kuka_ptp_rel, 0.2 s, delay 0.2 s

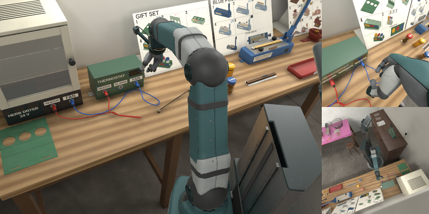R joints 69 18 92 55 63, 285 -496 162, 48 24 -84, -49 -73 -49, 14, tips 17 26 106, 17 68 107, 6 43 74. Torso joints 460. Base. Camera 208 396 858, 0 -71 -70, -100 -6 6

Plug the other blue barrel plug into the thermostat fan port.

END
